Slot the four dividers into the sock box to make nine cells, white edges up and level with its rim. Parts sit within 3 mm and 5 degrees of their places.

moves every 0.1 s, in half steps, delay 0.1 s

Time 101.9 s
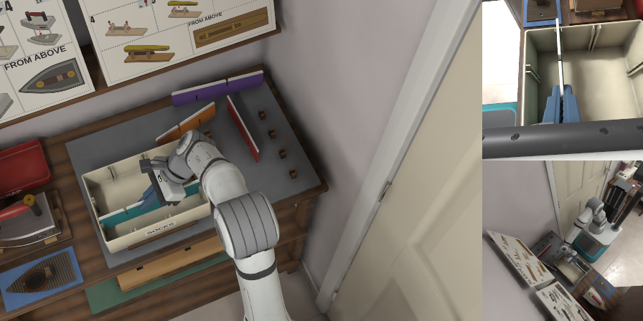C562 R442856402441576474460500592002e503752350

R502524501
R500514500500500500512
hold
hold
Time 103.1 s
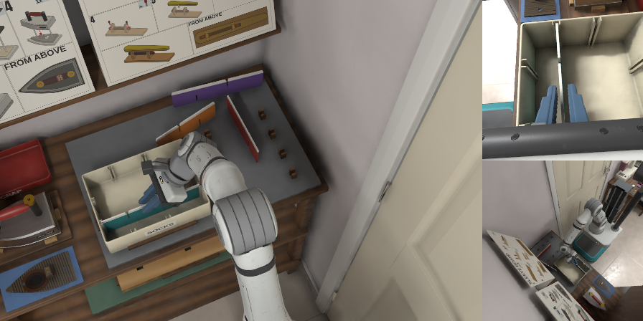C562 R443856403441576474460500592014e503753351

R526438593513492516500
R529462608523486526500
R534486614529480534500
R538502613535478536500
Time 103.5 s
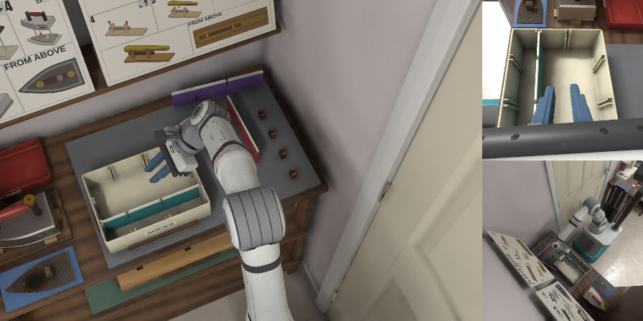C562 R448843420434572477456487589025e507754355

R540514609536476534500
R543520606535478530500
R542526604528482525500
R543530594522486518500
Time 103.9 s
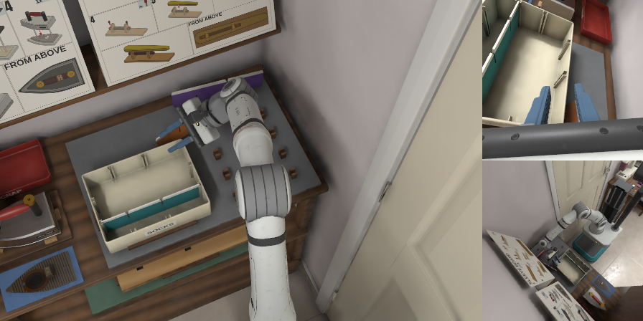C562 R456845443422560481449456574032e512765373

R538532574511492509500
R530528552505498504500
R517516527
R507506508
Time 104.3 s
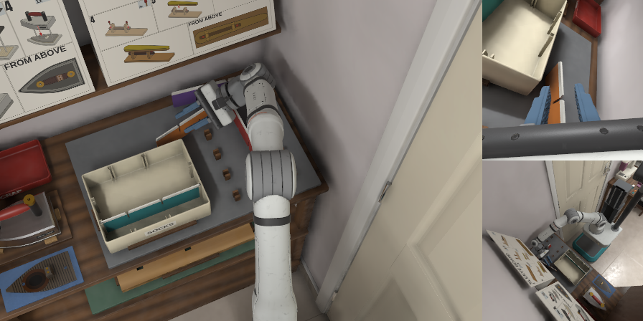C562 R464851459418554482448445565032e516778386

R500500500
hold
R500502500498500499500
R496510502491500492500
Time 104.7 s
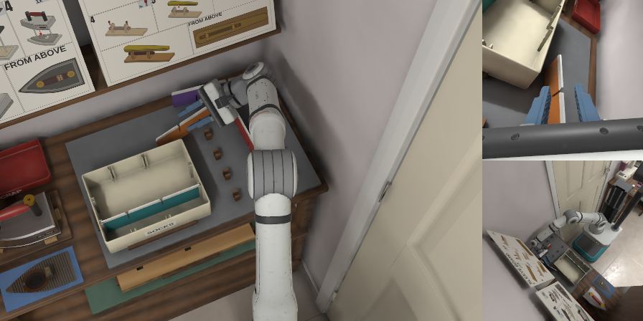C562 R465852460418555482449445565032e516779387

R493522505481500485500
R491532508475500480500
R492536509472500477500
R492532509474502479500
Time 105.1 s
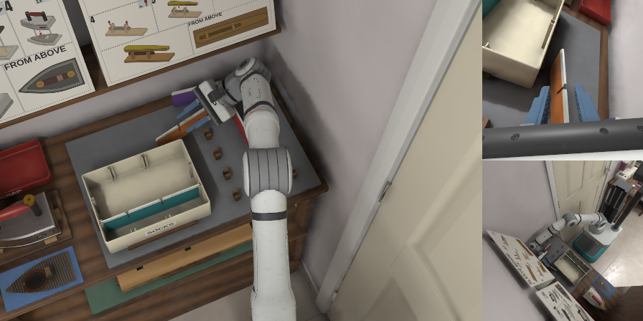C562 R464857461424560474443460572032e514784390

R493528505478500482468
R498516499488500490500
R505508494494500495500
R510502488
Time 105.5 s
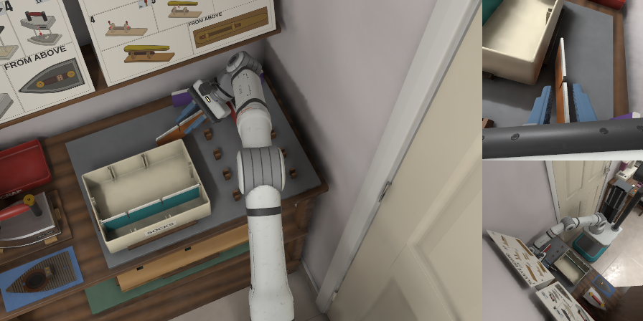C562 R463862462431564466440476576023e511792395

R511502486
R509502492
R504500495
R501500498
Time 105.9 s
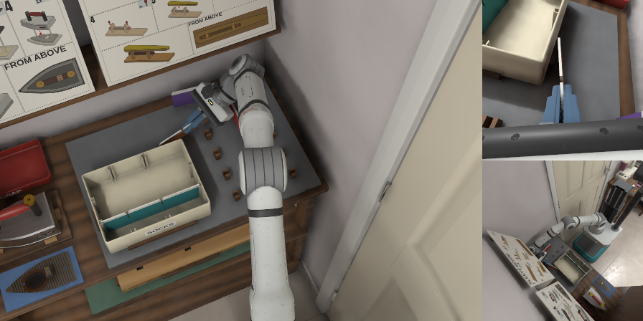C562 R465862460431564466440476576002e512790394

hold
R500498500502500501500
R497488500512500504500
R493472499519502508500
R486444489521512506500
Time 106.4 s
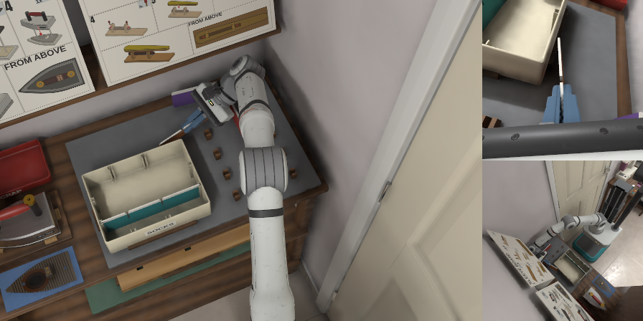C562 R465861460430564469441471575002e512788393

R479426478515526504500
R474418466504544501500
R472424462496560499500
R473434460490568500500
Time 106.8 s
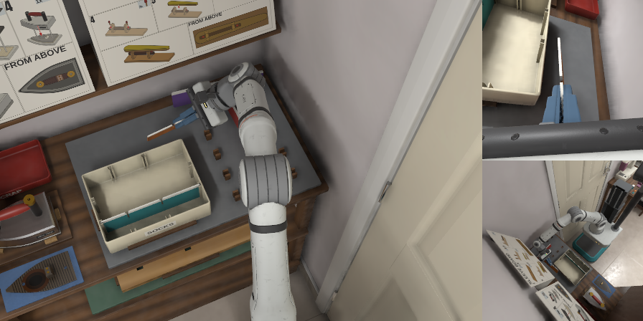C562 R460847455424564491460464584002e513771380

R474442459490570500500
R476452460489570504500
R477456458488572506500
R475462457488572508500
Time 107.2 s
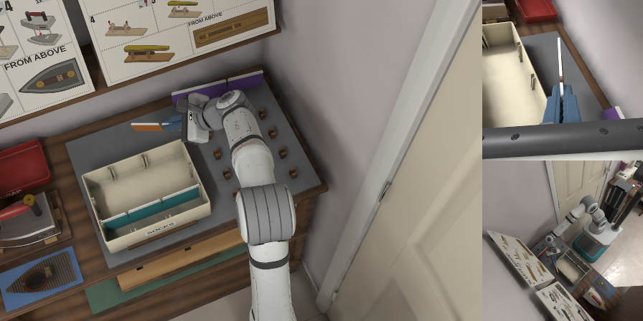C562 R455836447427564524506471596002e512754356

R471466453490570510500
R466476450488568511500
R463484444486566514500
R458496441486566517500
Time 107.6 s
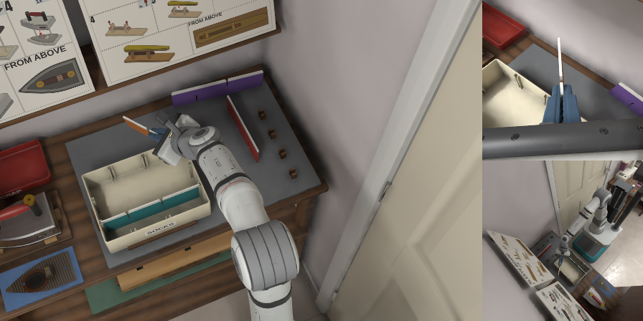C562 R448830437442563552554482582002e511745334

R452504438486564517500
R447518432486558514500
R442526428486550512500
R442536428489534507500
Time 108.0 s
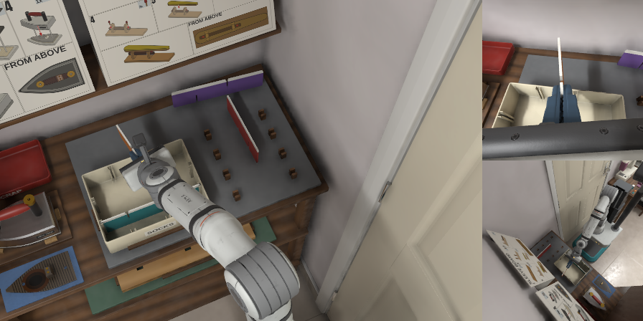C562 R438832424462563567585496552002e509743323

R447538435492520504500
R461536453494508501500
R474530471
R487520487
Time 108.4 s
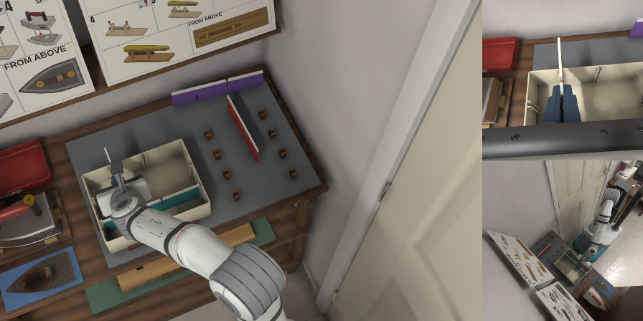C562 R428839412470566569592500540002e504744323

hold
hold
hold
R502506504500502500500
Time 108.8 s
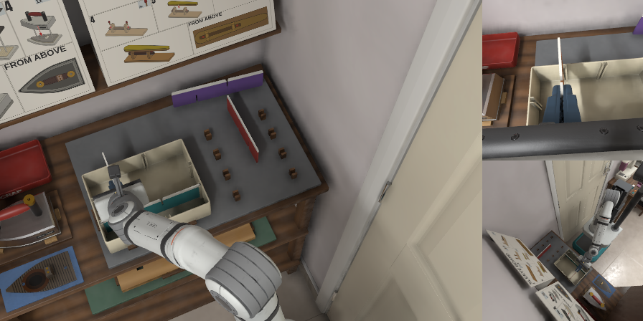C562 R427841411469566569591500541002e502745323

R502510507
R501516506501502498500
R500520503
R500528500
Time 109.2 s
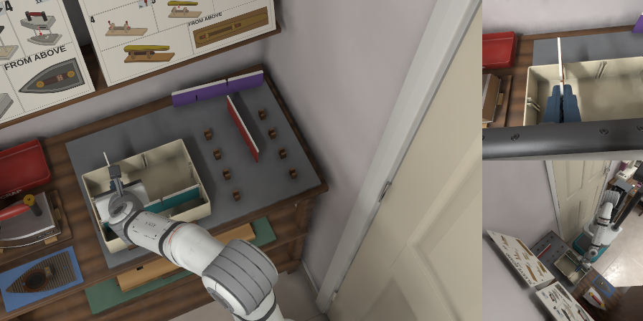C562 R428843412471566569592499539002e501745325

R500532500
R500540500
R500544500
R500546500
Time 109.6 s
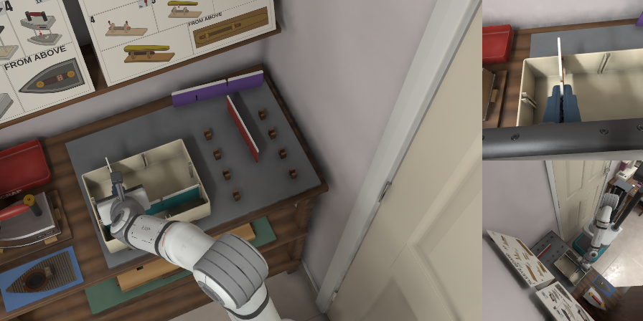C562 R428850412471566569592499539002e497746328

R500546500
R500542500
R500534500
R500524500
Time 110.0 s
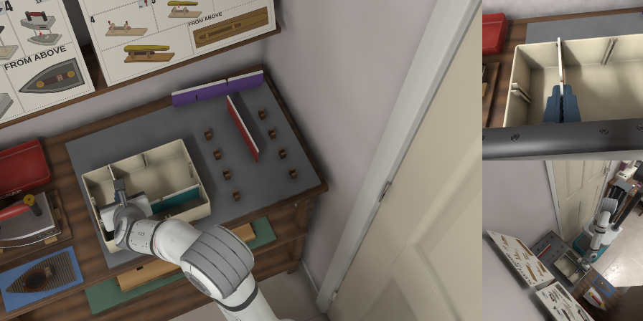C562 R428859412471566569592499539002e491749332

R500514500500500500512
hold
hold
hold
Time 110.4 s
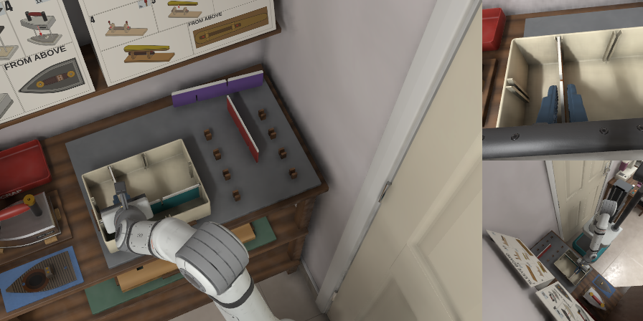C562 R428862412471566569592499539014e489750334

hold
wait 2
R500474503
R504448508502502501500
R515422530505508504500
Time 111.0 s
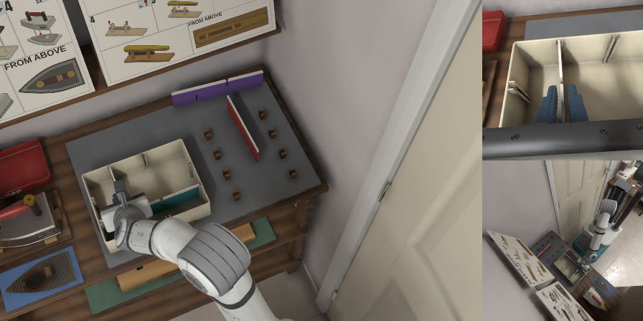C562 R428857412471565570592499539014e492748332

R526416554508518506520
R541426579515530510500
R553444594522542515500
R558462600523550519500
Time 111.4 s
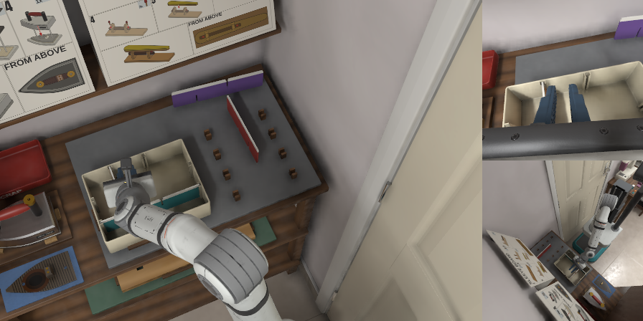C562 R434843424479558578597502525021e497747330

R559472599525556523500
R560482592527558524500
R561490587527560527500
R564496583526560531500
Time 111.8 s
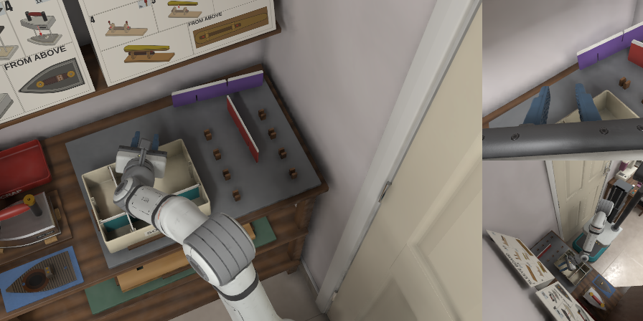C562 R448838446508541591597519483034e490752341

R565502578524560534500
R565508575521560538500
R566514574518558538500
R569520574517556539500
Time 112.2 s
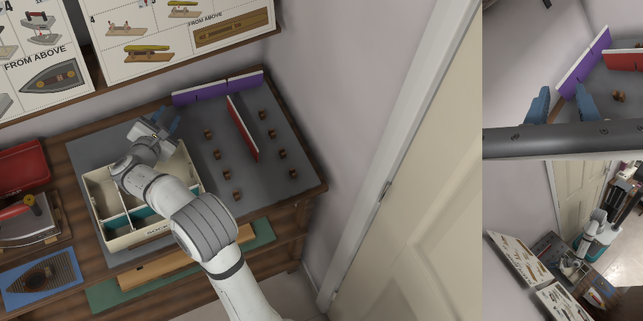C562 R462839462537533587574546451034e484760354

R572524573513552541500
R574528577511548540500
R574530580510542539500
R573532579506534533500
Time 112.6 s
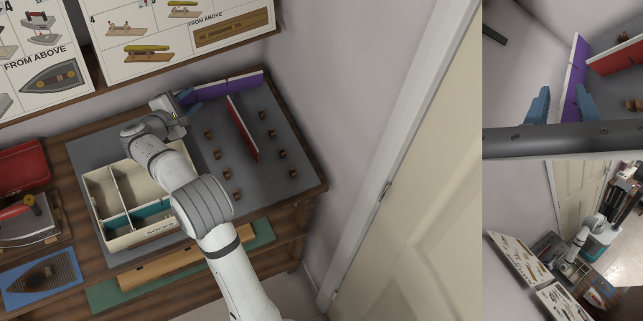C562 R475844476554538575541566437034e483767365

R566532574503524525500
R554532561502514514500
R537530543
R519518521502500501500
